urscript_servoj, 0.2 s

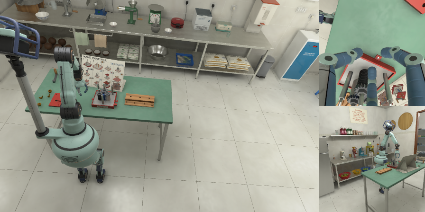R joints -6 11 129 -2 33 11, 344 36 145, -1 0 -100, 100 -6 -1, 39, tips 0 -27 146, 24 13 146, -24 14 146. Torso joints 279. Base. Camera -977 -458 1437, 68 -11 -73, -3 -99 11
servoj([-0.1041, 0.1897, 2.2517, -0.0307, 0.5740, 0.1857])
rq_move(186)
set_thumb([0.000, -0.027, 0.146])
set_index([0.024, 0.013, 0.146])
set_middle([-0.024, 0.014, 0.146])
set_torso([0.279])
set_base([0.000, 0.000, 0.0000])

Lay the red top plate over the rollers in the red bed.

servoj([-0.2420, 0.2688, 2.2244, -0.0467, 0.5198, 0.3370])
